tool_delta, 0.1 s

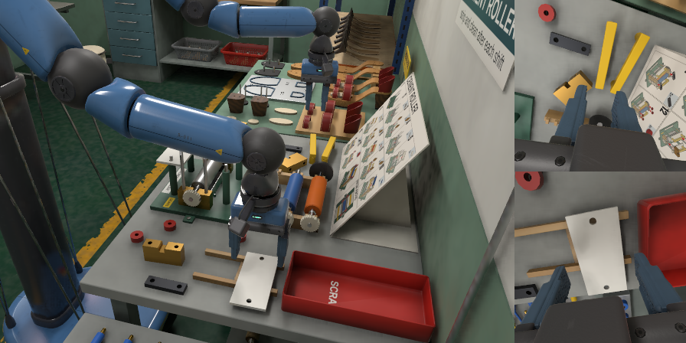R 19 553 578, 0 100 0, 98 0 -21, 77. L 178 465 1083, 0 100 0, 99 0 -13, 32. Base. Camera 1467, 2 54 84, 100 -3 0

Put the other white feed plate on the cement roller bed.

R500500500 L503505501500500500500 B500500500
